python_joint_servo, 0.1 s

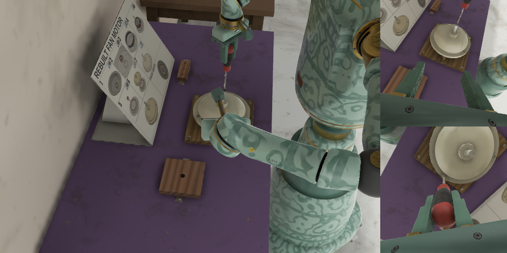R joints 108 26 -112 120 116 -83 165, 362 -83 215, 0 0 -100, 76 65 0, 26. L joints 70 74 -74 107 148 -73 -51, 415 242 257, 0 -76 -64, -100 0 1, 60. Torso joints 382. Base. Camera 530 1022 1090, -3 -68 -73, -100 4 0
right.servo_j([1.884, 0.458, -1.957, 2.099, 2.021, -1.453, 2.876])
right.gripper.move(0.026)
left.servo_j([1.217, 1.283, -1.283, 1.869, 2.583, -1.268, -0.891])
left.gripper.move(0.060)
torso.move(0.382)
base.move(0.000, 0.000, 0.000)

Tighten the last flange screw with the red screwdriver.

right.servo_j([1.854, 0.478, -1.906, 2.107, 2.034, -1.513, 2.575])
right.gripper.move(0.000)
left.servo_j([1.220, 1.284, -1.282, 1.871, 2.584, -1.270, -0.888])
torso.move(0.381)
